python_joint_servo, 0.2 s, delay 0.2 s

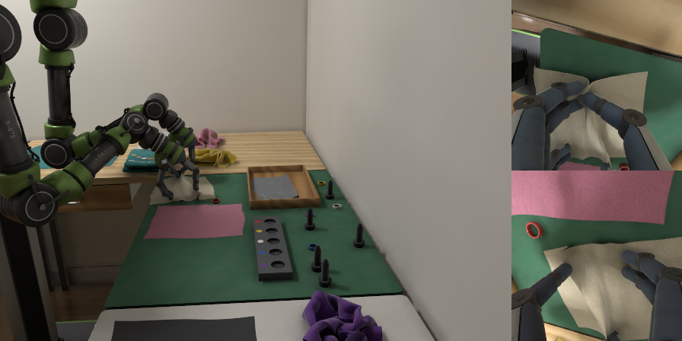R joints -54 -2 116 -39 -76 -135, 416 75 28, 25 2 -97, -97 -8 -25, 62, tips 0 -40 145, 12 39 146, -12 39 147. L joints -2 -15 134 -7 -80 -171, 405 222 35, 0 0 -100, 99 14 0, 0, tips 0 -10 139, 12 -24 145, -12 -22 145. Torso joints 554. Base. Camera 589 -1149 509, 4 94 -33, 100 -5 -2
right.servo_j([-0.935, -0.027, 2.023, -0.684, -1.321, -2.356])
right.gripper.move(0.062)
right.move_thumb(0.000, -0.040, 0.145)
right.move_index(0.012, 0.039, 0.146)
right.move_middle(-0.012, 0.039, 0.147)
left.servo_j([-0.034, -0.266, 2.346, -0.114, -1.394, -2.982])
left.gripper.move(0.000)
left.move_thumb(0.000, -0.010, 0.139)
left.move_index(0.012, -0.024, 0.145)
left.move_middle(-0.012, -0.022, 0.145)
torso.move(0.554)
base.move(0.000, 0.000, 0.000)

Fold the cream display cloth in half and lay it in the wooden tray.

right.servo_j([-0.950, -0.040, 2.027, -0.694, -1.321, -2.339])
right.move_middle(-0.012, 0.039, 0.146)
left.move_thumb(0.000, -0.011, 0.139)
left.move_middle(-0.012, -0.021, 0.145)
